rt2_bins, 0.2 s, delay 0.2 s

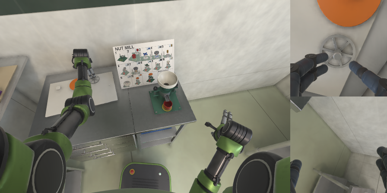R 388 -391 107, 69 -38 -62, 55 -30 78, 126, tips 0 -75 146, 12 74 147, -12 74 147. L 738 452 69, 0 -1 -100, 83 55 0, 36, tips 0 27 145, 12 -26 146, -12 -26 147. Base. Camera 104 6 778, 54 4 -84, 7 -100 0

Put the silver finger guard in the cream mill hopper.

0 128 128 128 128 128 128 0 128 128 128 128 128 128 128 128 128 128 128 117 128 128 128 184 128 128 128 128 128 128 128 128 128 128 128 128
